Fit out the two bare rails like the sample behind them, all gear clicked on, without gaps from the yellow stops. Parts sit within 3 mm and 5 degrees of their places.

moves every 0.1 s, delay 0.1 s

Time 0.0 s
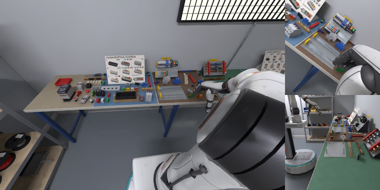C544 R597625363500600499488501599136t521485675i530648677m506649678r482650673l460647646e534530263 E493545

hold
Ri499500500m500498500
Ri497500500m500473498r500485502l500497502
Ri494500500m501437479r501441491l502469509
Ri493500499m502422446r502416458l509424494
Rm503444439r503429424l511413455
Rm502476456r501467433l506445432
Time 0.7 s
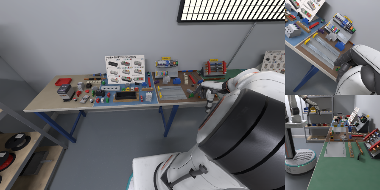C544 R597625363500600499488501599104t521484675i523646677m507573641r484574648l466589650e534530263 E493545

Rm501495483r501494464l502484451
Rm500498491l501501481
Rm500500493r501500498l501502495
Rl500502495 B502502500
Rl500501496 B507507500
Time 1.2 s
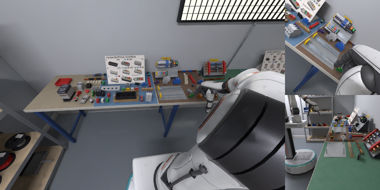C544 R597625363500600499488500599097t521484675i522643678m509562606r486557595l470555588e534530263 E493545

B515514500
R498500501 B523521500
B529527500
B535532500
B539536500
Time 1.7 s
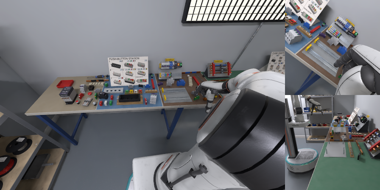C544 R597625363500600500488500599097t521484675i522643678m509562605r486557594l469556585e536530262 E493545

B544540500
B547543500
B549544500
B550546500
B549545500
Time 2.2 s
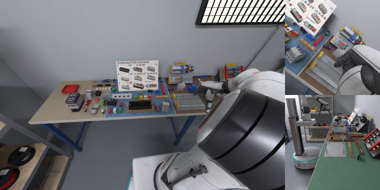C544 R597625363500600500488500599097t521484675i522643678m509562605r486557594l469556585e537530261 E493545

B547543500
B543540500
B539536500
B535532500
B529527500
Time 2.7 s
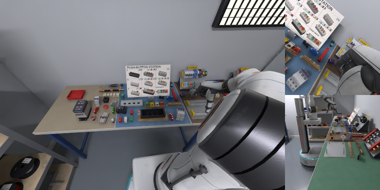C544 R597625363500600499488501599097t521484675i522643678m509562605r486557594l470556585e536530261 E493545

B522521500
B516515500
B508507500
hold
hold
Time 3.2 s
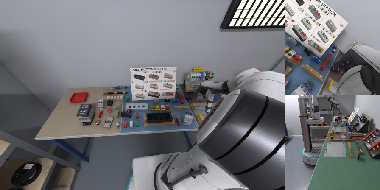C544 R597625363500600499488501599097t521484675i522643678m509562605r486557594l470556585e534530263 E493545

hold
hold
hold
R499502500500511500500t500505501i499496500
R497505500500521500500t500511501i499491500
R496506499500524500500t500514501i500492500
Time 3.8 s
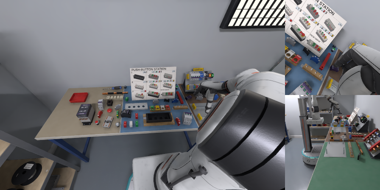C544 R597626363500600499495501600095t521485676i522641678m509562605r486557594l470556585e533530262 E493545

R497506499500523499500t500513500i500494498
R497505499500523499500t500512500i500493499
R497504500500521499500t500513500i500490500
R497504500501518499500t500508501i500494501r500500499l501500499
R497504500500517499500t501524500i502477500m500500496r500501496l501500497
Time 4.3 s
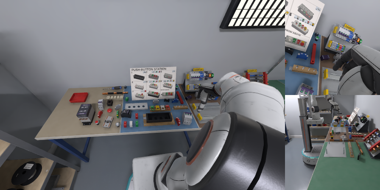C544 R595629362499600499538501593067t522506677i521627678m509562605r486557594l470556585e527531254 E493545

R497504500500517499500t500502500i500497500m501500500r500501500l501500500
R498504500500517499500t501514499i501487499m500500499r500500499l500500499
R498504500500518500500t499491499i499509499m500500502r500500502l500500501
R497504500500518500500t499493500
R497505500499519499500t499490500i499509500
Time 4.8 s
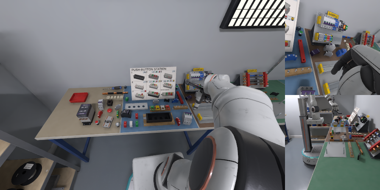C544 R594631362499600500566501575044t522522677i522612678m509562604r486557593l470556584e527532251 E493545

R497506500499521499500m500500501
R497506501500523500500
R497507501500527500500
R497508500499531500500
R496509500499533500500
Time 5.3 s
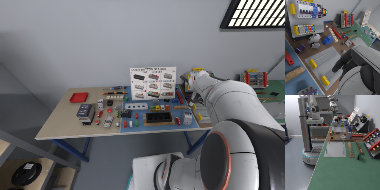C544 R593634363499600501592500540058t521512677i521621678m509562606r486557594l470556584e531531254 E493545

R496510500499534500500
R496510500499534500500
R495510500499533501500
R495510500499534501500
R496510499498534501500
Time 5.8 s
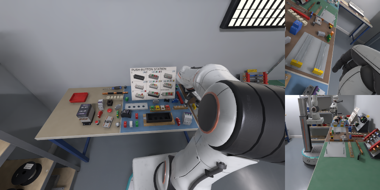C544 R591639363501600501598500478058t521512677i521621678m509562606r486557594l470556584e537531273 E493545

R496510499498533502500
R495510499499534502500
R495510499500534501500
R495510500500534501500
R496509499499533502500
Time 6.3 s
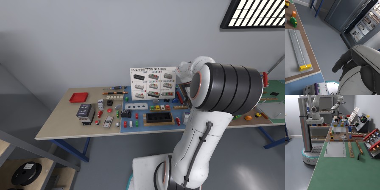C544 R589644362501600501564500423058t521512677i521621678m509562606r486557594l470556584e542535293 E493545

R496509499499533502500
R496509499500534501500
R496509499500534501500
R496508499500531502500
R497507499501526502500
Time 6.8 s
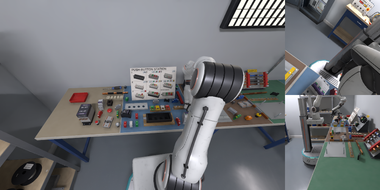C544 R587649362502600499505499400058t521512677i521621678m509562606r486557594l470556584e549542306 E493545

R498504499501517501500
hold
hold
R499499499
hold
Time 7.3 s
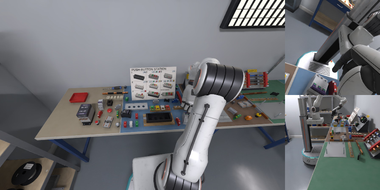C544 R586651362500600500479500402058t521512677i521621678m509562606r486557594l470556584e553544308 E493545

hold
R499499498
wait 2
R504513497
R507527495500501500500
R506534495
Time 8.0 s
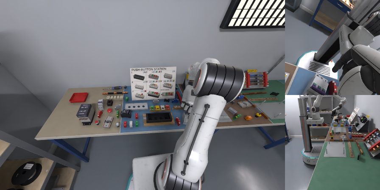C544 R586653362500600500479500402058t521512677i521621678m509562606r486557594l470556584e553544309 E493545

R504534496
R502530497
R501523499
R500511500
R500502499
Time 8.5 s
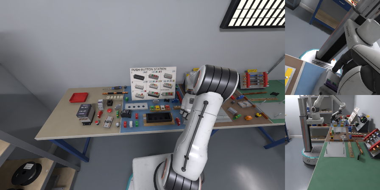C544 R588670360500600499478499402058t521512677i521621678m509562606r486557594l470556584e557549315 E493545

hold
hold
R499499499t500504500i500498500
Rt500506500i500496500
Ri500496500
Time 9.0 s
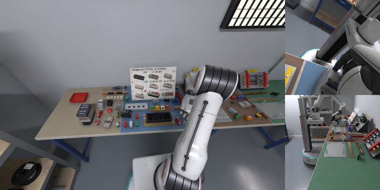C544 R588671360500600500478500402056t521513677i521620678m509562606r486557594l470556584e557549315 E493545

Rt500499500i500495500
Rt500498500i500495500
Rt500501500i500499500
Rt500506500i500496500m500500498r500500499l500500499
Rt501511500i501493500m500499495r500500496l501500496
Rt501511499i501490499
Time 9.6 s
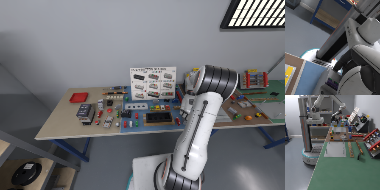C544 R588671360500600500478500402053t521515677i521616678m509562605r486557594l470556584e556549315 E493545

Rm500500495r500500496l501501496
Rt500511499i501489499m500500495r500500496l501501496
Rr500500496
R500499499m500500496r500501496l500501497
Rm500500496r500501496l500501497
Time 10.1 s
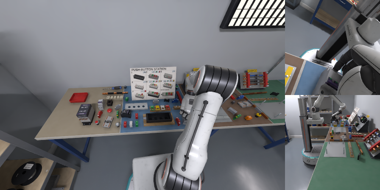C544 R588671360500600500478500402050t521517676i522615678m509561597r486557587l470557578e557549315 E493545

hold
R500489499m500500496r499501496l500501497
R500471499
R501454500500497500500m500501497r499501497l500501498
R503443502500491500500m500502498r500502498
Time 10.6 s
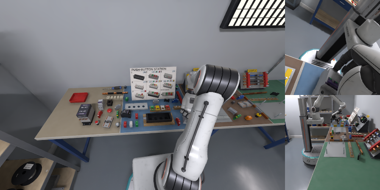C544 R588666360500600500478500402050t521517676i522615678m509561591r486558581l469559574e556548312 E493545

R506452505500483500500
R510471508499474499500
R512488509499469499500
R513496509499468499500
R513498509500467499500
